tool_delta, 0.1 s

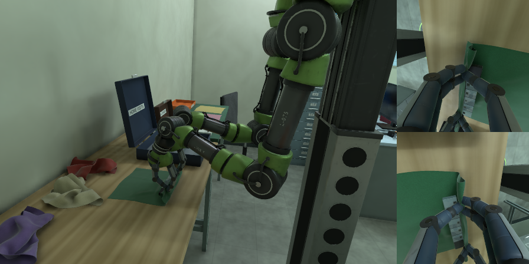R -67 484 956, 24 97 -7, 95 -25 -17, 0, tips 0 -8 145, 12 4 146, -12 3 147. L -91 483 813, 25 97 -1, -95 25 17, 0, tips 0 6 145, 12 -4 146, -12 -4 147. Base. Camera 1356, 1 31 95, 100 -5 0

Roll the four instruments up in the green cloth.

R500484494490501500501t500522488i500484492m500481490 L500517495509499500500t500479489i500516492m500516492 B500500500
